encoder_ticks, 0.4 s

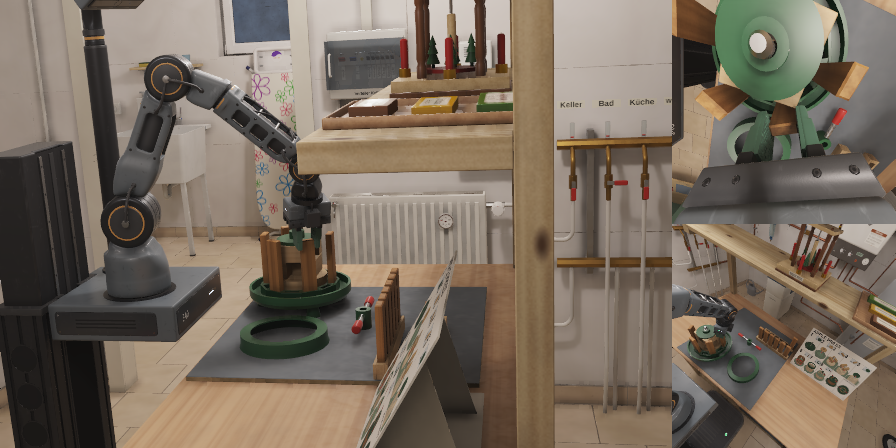R joints -13 14 118 18 53 -119, 414 126 182, -12 22 -97, 86 50 1, 30. Torso joints 586. Base. Camera 875 -1728 657, -20 95 -22, 98 19 -6
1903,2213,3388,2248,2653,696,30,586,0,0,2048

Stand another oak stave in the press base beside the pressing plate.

1902,2215,3392,2250,2646,696,45,585,0,0,2048
